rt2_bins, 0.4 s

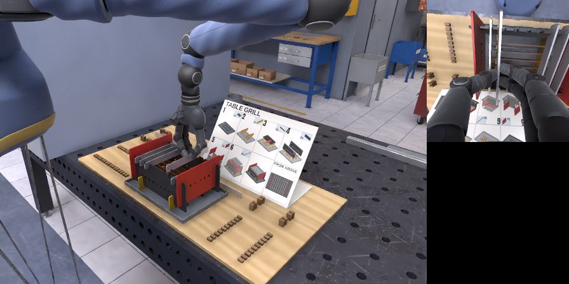R 508 -367 200, -2 -1 -100, 34 94 -2, 0, tips 0 -10 176, 15 11 178, -15 11 177. Base. Camera -388 -811 725, 83 34 -44, 39 -92 2

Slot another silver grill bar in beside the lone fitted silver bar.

0 130 133 118 128 127 128 255 128 128 128 128 128 128 128 128 128 128 128 128
